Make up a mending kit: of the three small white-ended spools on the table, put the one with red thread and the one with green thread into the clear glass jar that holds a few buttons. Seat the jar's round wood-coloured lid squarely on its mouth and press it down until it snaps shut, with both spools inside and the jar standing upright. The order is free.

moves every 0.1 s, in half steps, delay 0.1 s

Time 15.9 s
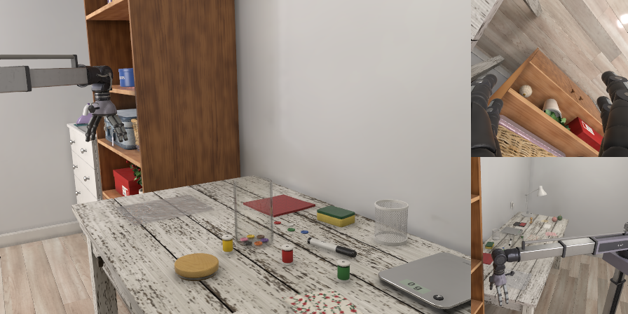C511 R371565702500600500404500529126t518426647i518574647m482574647r482426647e360503679

hold
R498500497500502500500
R496500491502504499500
R495500472504514499500
R494500447508528497500
R506498417512546496500
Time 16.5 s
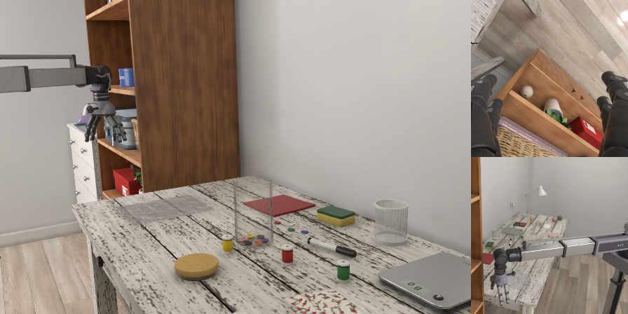C511 R370565698501600502407500536126t518426647i518574647m482574647r482426647e358503672

R523498392516560496500
R546496383519568496500
R565494392519572496500
R581494407520574498500
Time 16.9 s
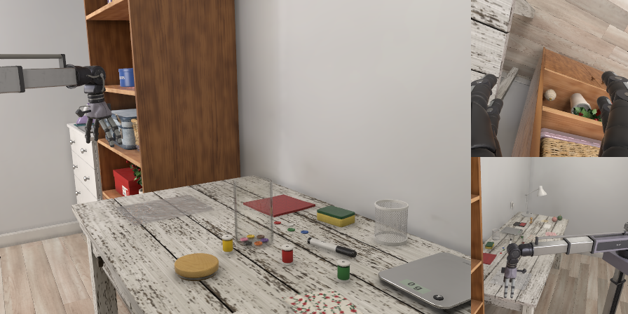C511 R376564677507599512430496572126t518426647i518574647m482574647r482426647e361503645

R592492419523574498500
R597490425524574500500
R593490428523572501500
R594488425526574501500t500506500i500494500m500494500r500506500
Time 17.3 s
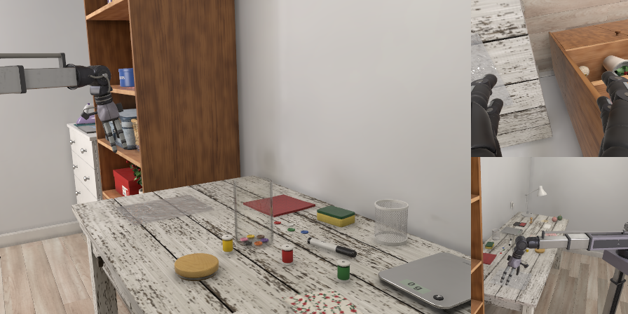C511 R398562659517596523482480596126t518426647i518574647m482574647r482426647e372503625

R592486422528572502500t500512500i500489500m500489500r500511500
R589484421528570502500t500511500i500489500m500489500r500511500
R593484423530572503500t500509499i500489499m500489499r500511499
R599484431530570503500t500506500i500489500m500489500r500511500
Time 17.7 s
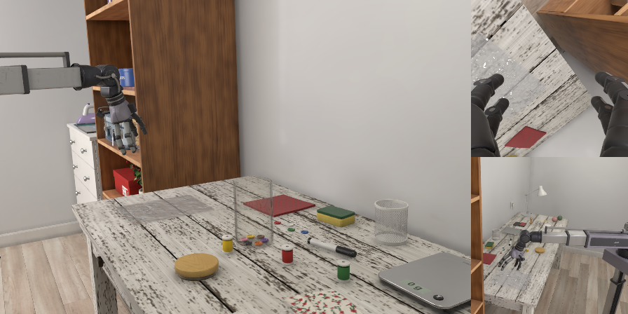C511 R417559643529591530531461587106t518439647i518561647m482561647r482439647e381503606

R606482438532568504500t500505500i500489500m500489500r500511500
R614480440534566503500t500506500i500488500m500488500r500512500
R619478439535568504500t500507500i500489500m500489500r500511500
R616478436535566504500t500508500i500489500m500489500r500511500
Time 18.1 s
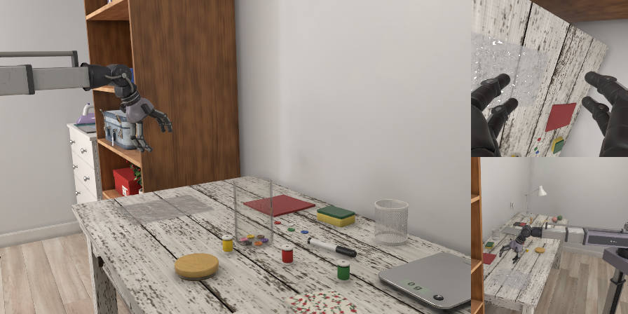C511 R438555631541585534563447556087t518445647i518549647m482549647r482451647e395503594

R617476430538564505500t500508500i500488500m500488500r500512500
R617474426540562504500t500508500i500488500m500488500r500512500
R616474421541562502500t500509500i500488500m500488500r500512500
R614472415543562501500t500509500i500495500m500495500r500505500
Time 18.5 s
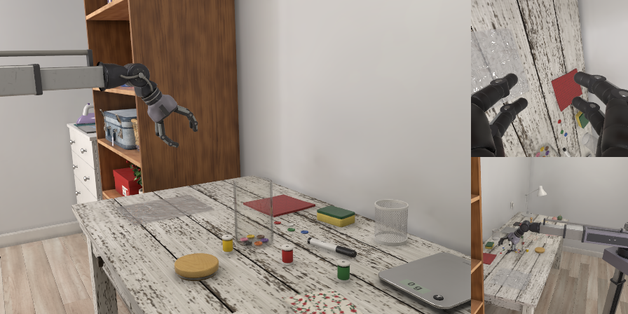C511 R462550617553577535581441507064t518455647i518535647m482535647r482465647e410503581

R612472409544562503500t500511500i500495500m500495500r500505500
R610472406546558502500t500512500
R609470402547558501500t500509498i500484496m500484496r500516496
R607468396549556499500t500501500i500499500m500499500r500501500
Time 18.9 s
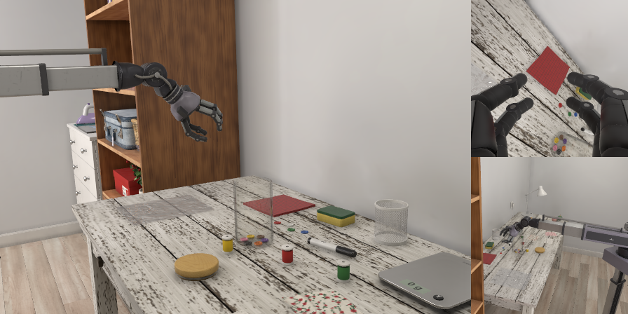C511 R486545598566567532573449455044t518469647i518529647m482529647r482471647e424503566

R603468394549554499500t500504499i500496499m500496499r500504499
R601466388550552498500t500501501i500507502m500507502r500493502
R596466387549550497500i500504501m500504501r500496501
R594466378548548495500
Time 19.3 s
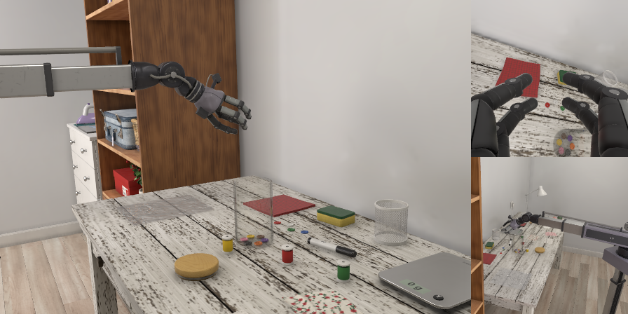C511 R507538575578557527549473417038t518472646i518526646m482526646r482474646e437503549

R594470373544544496500
R590478368534536495500
R585486368519528496500
R581492363510522497500
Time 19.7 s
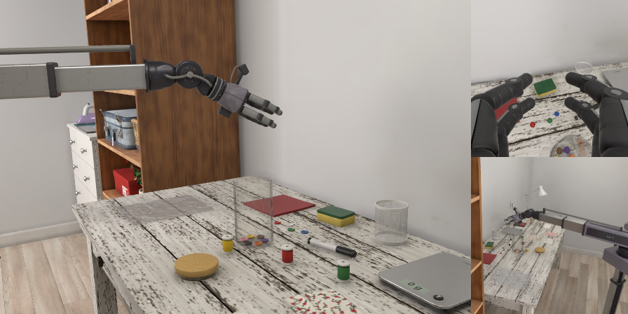C511 R527532549586548518522498402040t518472647i518528647m482528647r482472647e451503530

R577496361503520498500
R576498352500518500500
R570500351500516500500
R563500348500516500500
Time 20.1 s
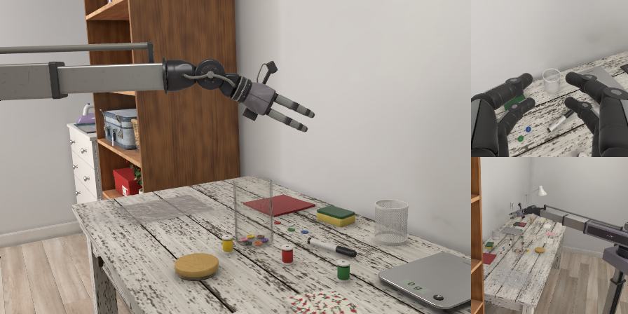C511 R543532519588547508509500400040t518472647i518528647m482528647r482472647e465503509

R558500347500518500500
R550500361499516498500
R541498379499514498500
R529498410498510501500
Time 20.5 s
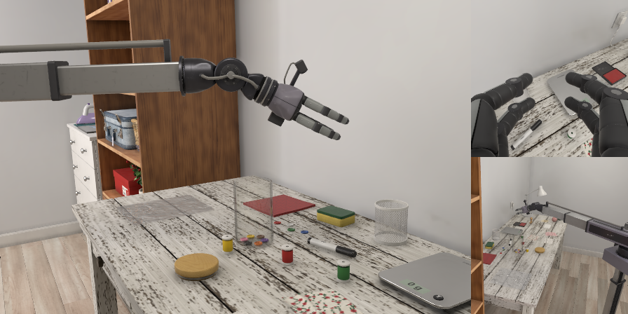C511 R554532488589546498498500400040t518472647i518528647m482528647r482472647e476503488

R514498451
R505498479500502500500
hold
hold
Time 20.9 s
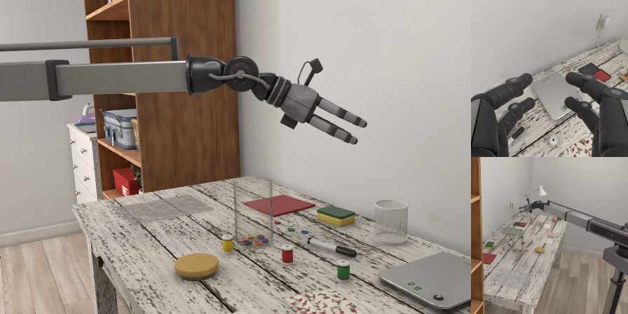C511 R557532478588547495494500400040t518472647i518528647m482528647r482472647e478503483

hold
R500502500
R500508500
R500516500e501516502
R500526500e501526502
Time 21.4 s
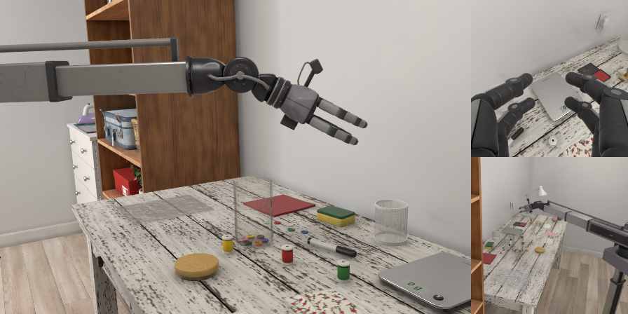C511 R557533478588547495494500400040t518472647i518528647m482528647r482472647e478504483

R500536500e501536502
R500546500e501544502
R500554500e503546500
R500562500e506548501
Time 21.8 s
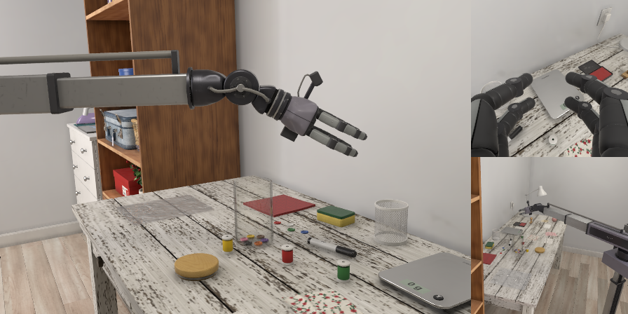C511 R557540478588547495494500400040t518472647i518528647m482528647r482472647e478513483

R500556500e504546502
R500554500e503548500
R500550500e501546502
R500554500e503546500
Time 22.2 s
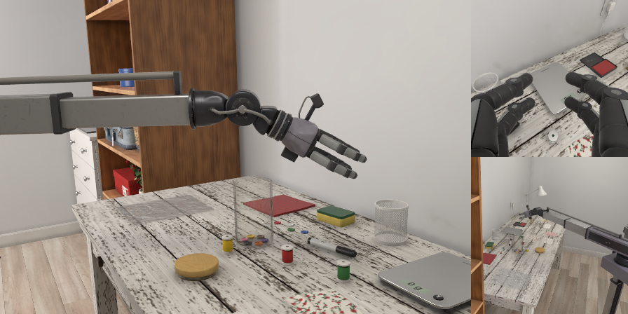C511 R557551479588548495494500400040t518472647i518528647m482528647r482472647e478523483

R500554500e503546500
R500552500e501546502
R500552500e501548502
R500552500e501548502
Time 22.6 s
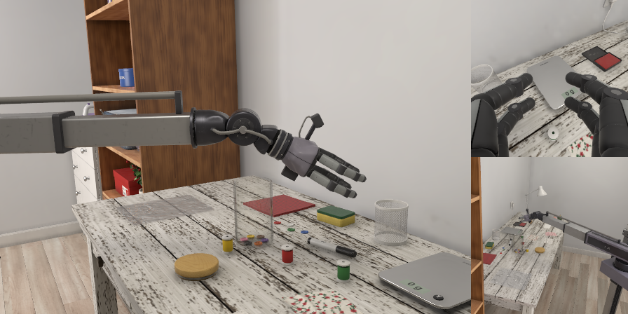C511 R557562479588548495494500400040t518472647i518528647m482528647r482472647e478533483

R500554500e503546500
R500552500e501546502
R500554500e503546500
R500554500e501548502
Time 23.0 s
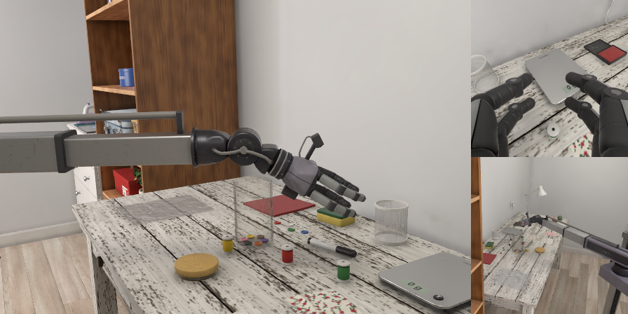C511 R557571479588548495494500400040t518472647i518528647m482528647r482472647e478543483

R500552500e501546502
R500552500e501546502
R500552500e501546502
R500552500e501546502
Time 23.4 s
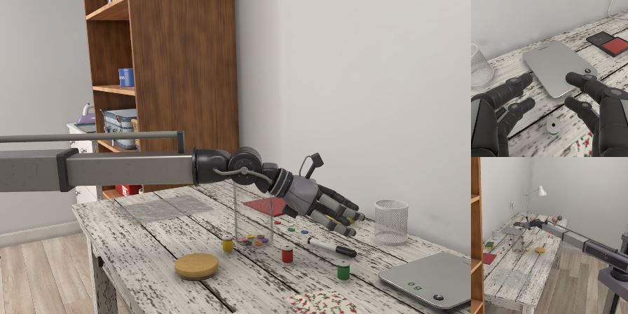C511 R557581479588548495494500400040t518472647i518528647m482528647r482472647e478553483

R500546500e498546501
R500538500e496544501
R500526500e498530501
Re500514500
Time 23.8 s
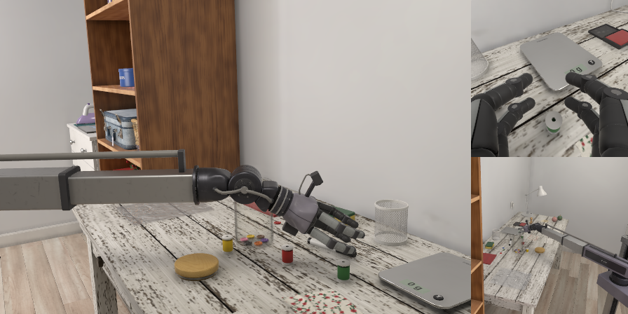C511 R557590479588547495494500400040t518472647i518528647m482528647r482472647e478562483

R500502500
hold
hold
hold
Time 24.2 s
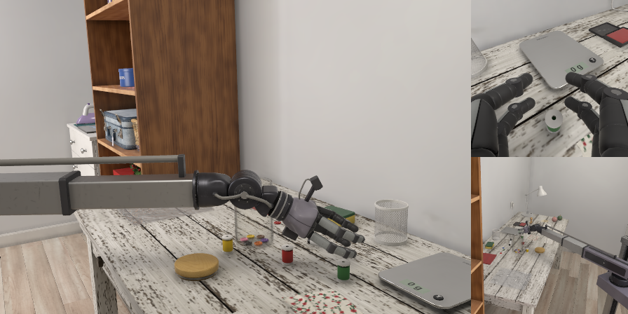C511 R557590479588547495494500400040t518472647i518528647m482528647r482472647e478562483

R495502496
R489504495500502503500
R487516492499502508500
R491530494500502517500
R496542495502500523500
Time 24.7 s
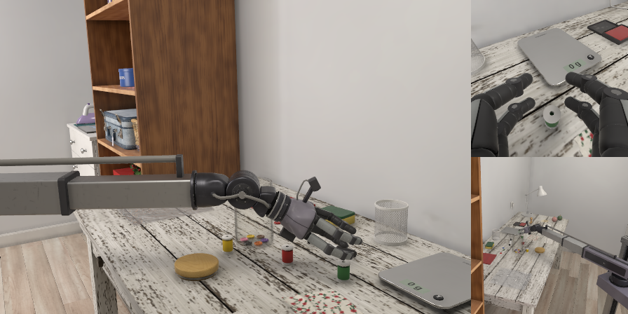C511 R555593477586550494493500400040t518472647i518528647m482528647r482472647e478562483

R502544499502500526500
R504534499501500522500
R504522499502500513500
hold
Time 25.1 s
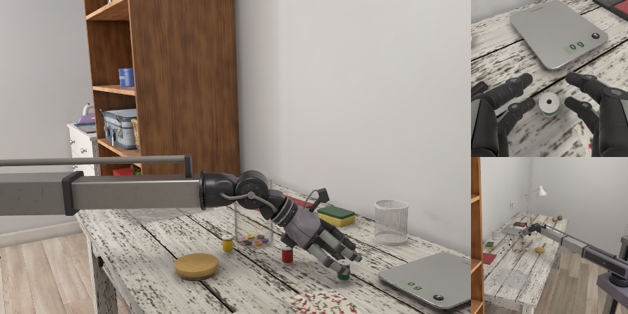C511 R555600477577563494493500400040t518472647i518528647m482528647r482472647e483562482

R500504500
hold
Rt500505500i500494500m500494500r500505500
hold
Rt500505500r500506500
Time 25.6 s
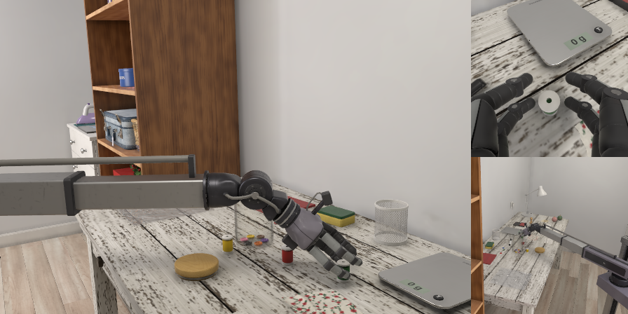C511 R555601477576564495493500400036t518474647i518526647m482526647r482474647e483562482

Rt500505500i500494500m500494500r500506500
Rt500505500i500494500m500494500r500505500
Rt500505500i500494500m500494500r500506500
Rt500505500i500494500m500494500r500506500
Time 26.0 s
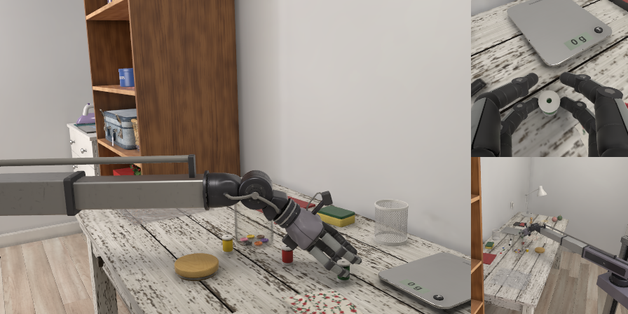C511 R555601477576564495493500400022t518481647i518519647m482519647r482480647e483562482

Rt500505500i500494500m500494500r500506500
Rt500505500i500494500m500494500r500506500
Rt500505500i500494500m500499500r500501500
Rt500505500i500494500
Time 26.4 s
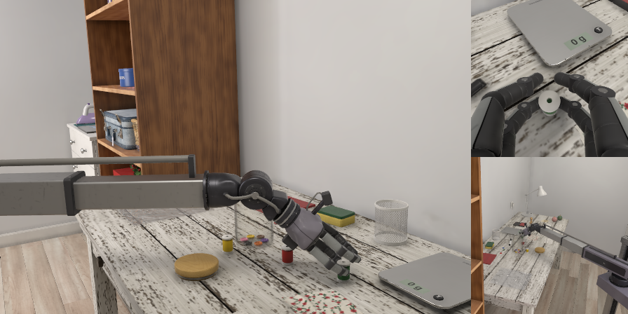C511 R555601477576564495493500400009t518487647i518512647m482515648r482485648e483562482

Rt500505500i500494500
Rt500505500i500494500m500499499r500501499
Rt500505500
Rt500502499i500496498m500494498r500506498
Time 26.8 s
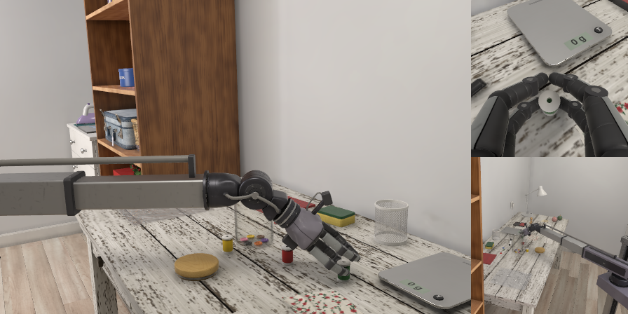C511 R555601477576564495493500400000t518492647i518506647m482515647r482484647e483562482

Rt500502498i500495497m500492498r500508498
hold
Rm500493498r500507498
hold
Ri500496498
hold
R500498500
R500488500e498488501
R500474500e500474500
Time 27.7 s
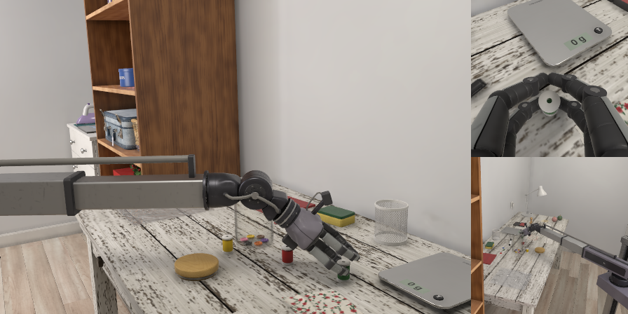C511 R555600477577564495493500400000t518492646i518505646m482514647r482485647e483561482

R500458500e498460501
R500448500e497456502
R500438500e494452502
R500442500e494454502
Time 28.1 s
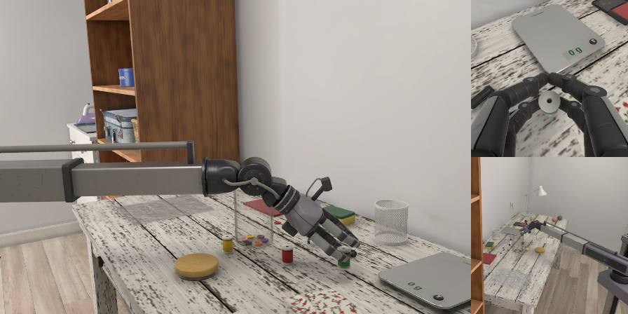C511 R555591477578563495493500400000t518492646i518505646m482514647r482485647e483552482

R500448500e498454501
R500448500499500506500e498454501
R499446498e498454501
R500446500e498454501
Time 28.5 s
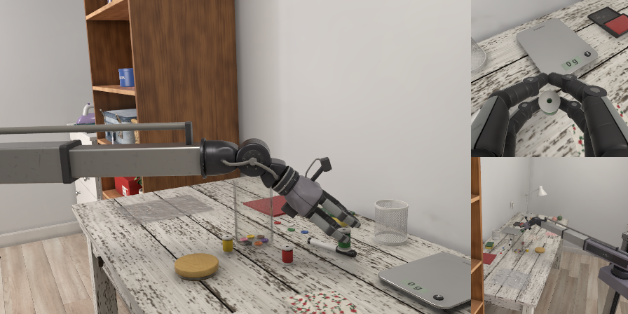C511 R555579477578563495493500400000t518492646i518505646m482514647r482485647e483542482

R500446500e497454500
R500446500t500502499e498454501
R500448500e497454500
R500452500e500454500
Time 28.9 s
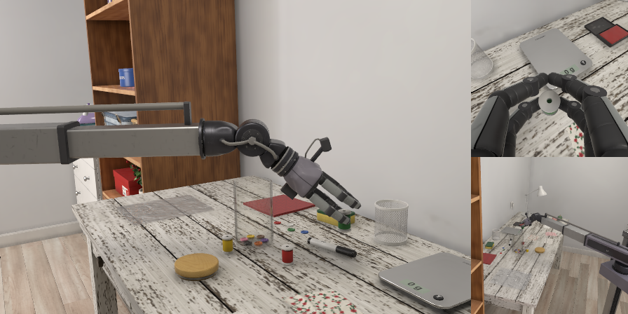C511 R555571477578563495493500400000t518492646i518505646m482514647r482485647e483532482

R500460500e504454499
R500472500i500497498e503468500
Re502488499
R500500500
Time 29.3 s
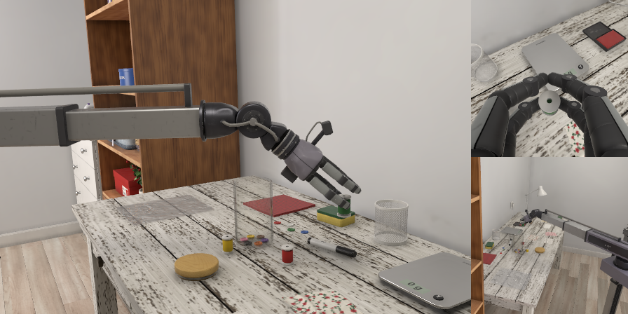C511 R555565477576565495493500400000t518492646i518505646m482514647r482485647e483525482

hold
hold
R496494505499500496500
R492488513500498493500
R477476534499496486500
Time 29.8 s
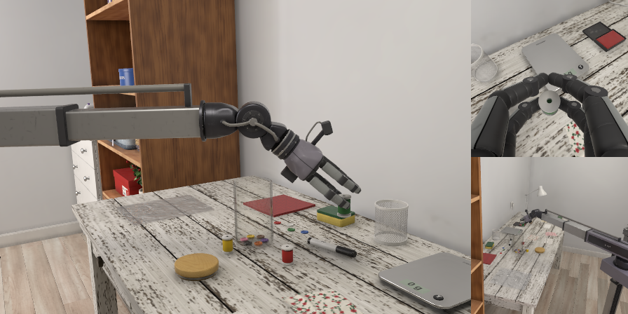C511 R555564478577563495493500400000t518492646i518505646m482514647r482485647e482525483

R465466555499494478500
R451460575500492476500i500496498
R441460589498492477500
R435474591498492484500
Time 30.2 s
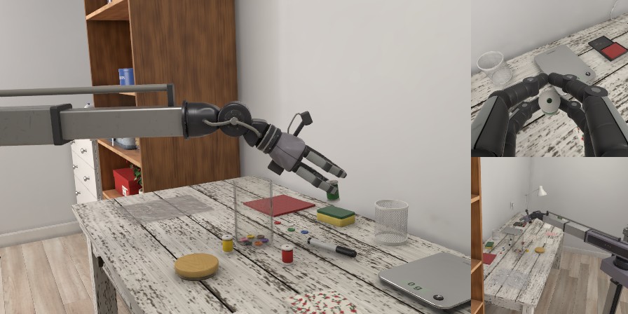C511 R547557490586552498498500400000t518492646i518505646m482514647r482485647e467525494

R433486595501490492500
R434496587502490496500
R433500585500490500500
R430500585500488500500
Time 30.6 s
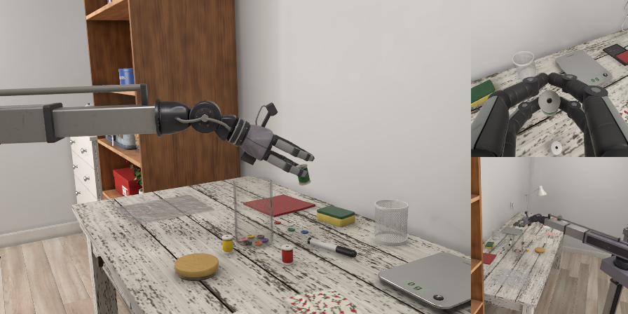C511 R534554509588547504504500400000t518492646i518505646m482514647r482485647e452526507

R428500581500488500500
R427502577500490500500
R428502574500490500500
R435502567500492500500
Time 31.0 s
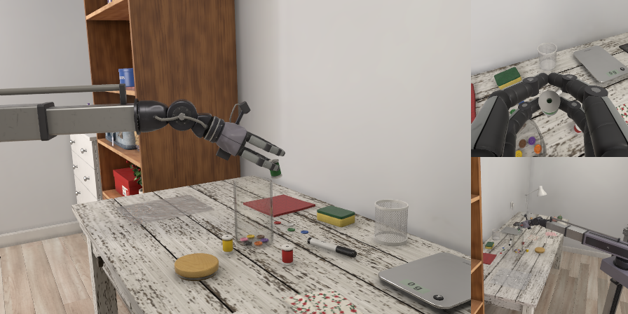C511 R519554526588547510512499401000t518492646i518505646m482514647r482485647e438525518

R447500550500494500500
R467502533500494500500
R484500516
hold
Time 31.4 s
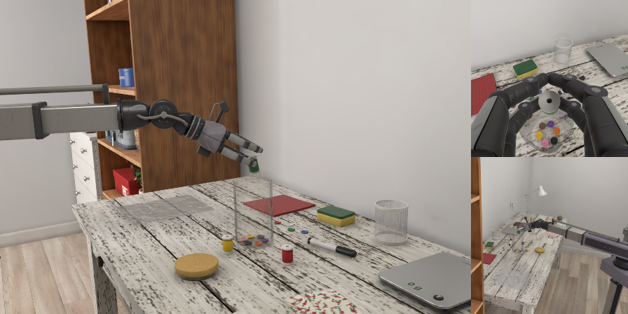C511 R509554535587547514516499401000t518492646i518505646m482514647r482485647e431525523

R498500501
hold
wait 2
R500506500500500503500
R503512500499500506500
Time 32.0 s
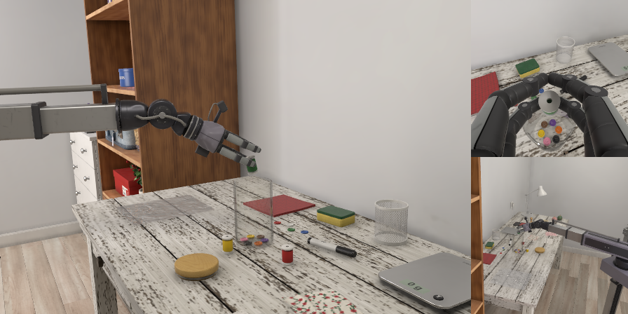C511 R509554536587547514516499401000t518492646i518505646m482514647r482485647e431525523

R506526501498500514500
R507540503496500522500
R508548504497500527500
R508546504497500527500
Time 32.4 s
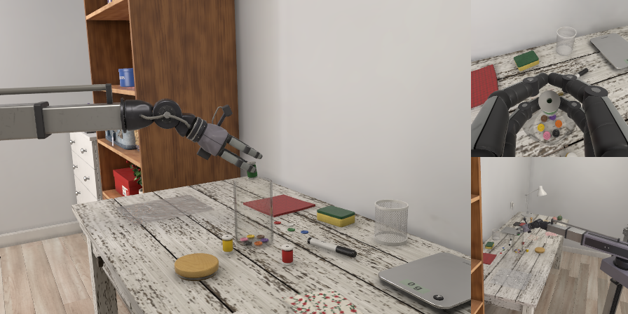C511 R510561536581557513517499401000t518492646i518505646m482514647r482485647e436525524

R507534503498500521500
R504518502499500513500i500497499
R500506500499500506500t500497500i500502500m500498498r500503498
R500502500t500489501i500512501m500505499r500495499
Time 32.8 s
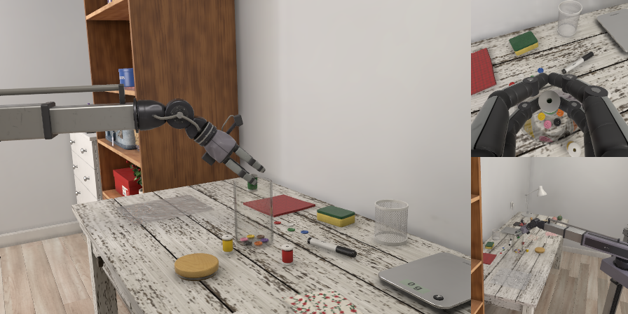C511 R511567536573567513516501401000t518492646i518506646m482514647r482485647e441526525

Rt500484501i500518501m500510500r500490500
Rt500486501i500517501m500511500r500490500
Rt500492500i500511500m500508500
Rm500503500r500497500
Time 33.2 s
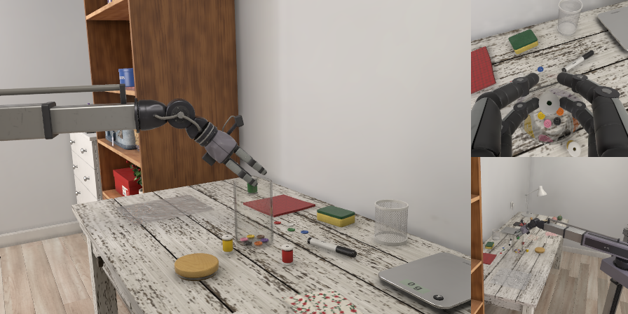C511 R511567536573567512516500401030t518476647i518522647m482523647r482476647e441526525

hold
hold
hold
hold
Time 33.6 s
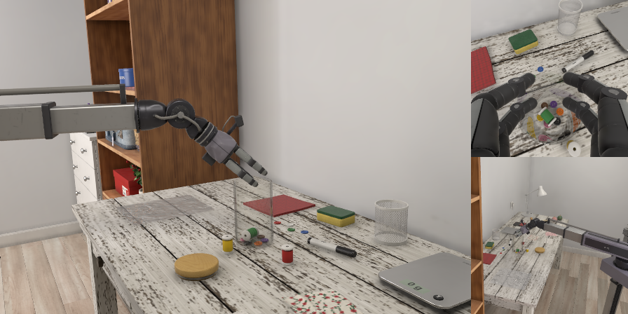C511 R511567536573567512517500401034t518475647i518525647m482525647r482475647e441526525

hold
hold
hold
hold
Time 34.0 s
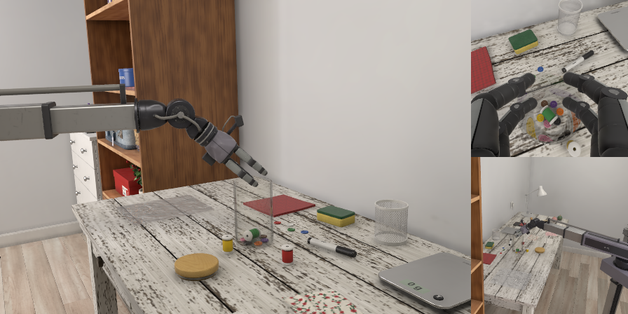C511 R511567536573567512517500401034t518475647i518525647m482525647r482475647e441526525

R499492498499500496500
R497482500502500489500
R494462499504500478500
R492446499507500468500
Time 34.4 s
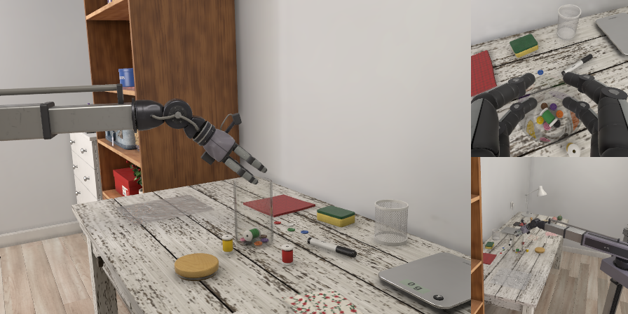C511 R510563536578561513516500401034t518475647i518525647m482525647r482475647e437526524

R495448496505500469500
R500460490504500478500t500498500i500502500m500502500r500498500
R515478472502502489500t500497500i500503500m500503500r500497500
R528492453500506497500i500503500m500503500r500497500
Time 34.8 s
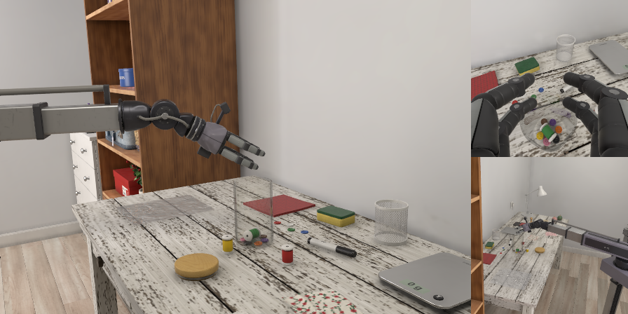C511 R511555534587547514516500401037t518473647i518526647m482526647r482474647e432526521

R540498429500510500500
R547498414500512500500
R549500403499512498500
R547500402499512498500
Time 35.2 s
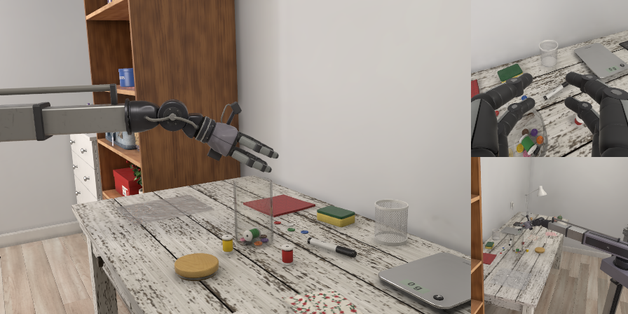C511 R520554517588547508509500400040t518472647i518528647m482528647r482472647e441525510

R540500412500510500500
R529500430502508499500
R517500456500506500500
R510500476
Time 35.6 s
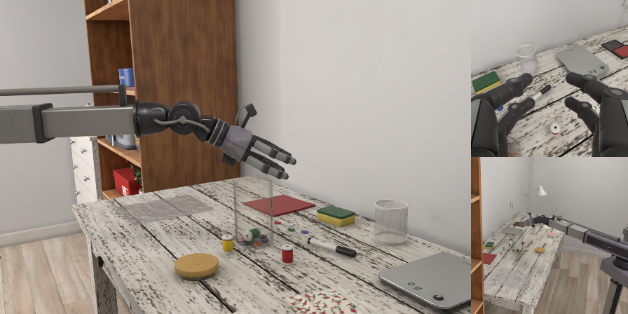C511 R526554502588547503503500400040t518472647i518528647m482528647r482472647e447525500

hold
hold
hold
R500500500
hold
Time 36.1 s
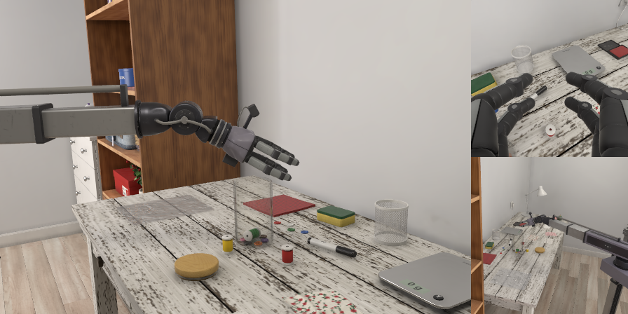C511 R527554501588547502502500400040t518472647i518528647m482528647r482472647e448525499

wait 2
R500504500
R500512500e500514500
R500526500e500526500
R500540500e501538502
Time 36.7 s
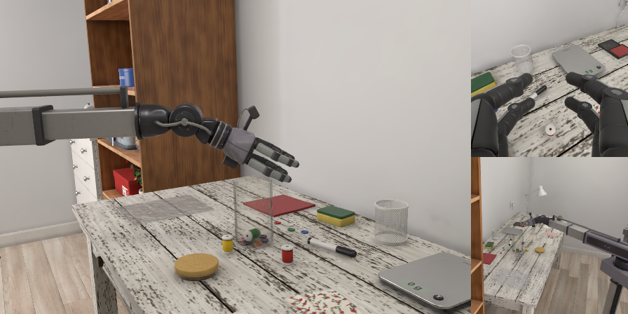C511 R527557501588547502502500400040t518472647i518528647m482528647r482472647e448528499

R500552500e503546500
R500560500e506548501
R500560500e504548502
R500552500e501546502
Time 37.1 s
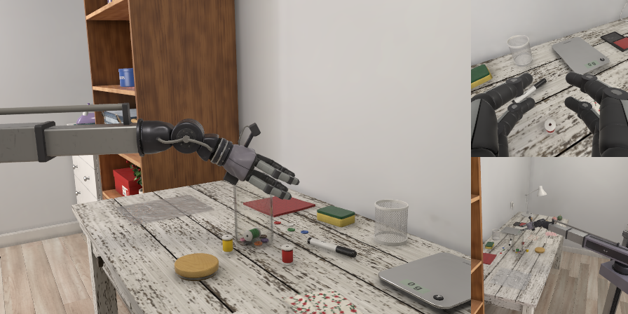C511 R527568501587549502502500400040t518472647i518528647m482528647r482472647e448538499

R500550500e501546502
R500550500e500546500
R500552500e501546502
R500552500e501546502
